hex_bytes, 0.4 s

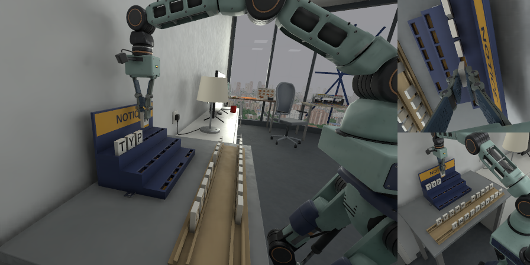R -181 117 609, 1 100 -1, -97 1 23, 11. Base. Camera 312, 2 28 96, 100 -6 0

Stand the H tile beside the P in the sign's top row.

7FF8098C3800800800FFF800800800
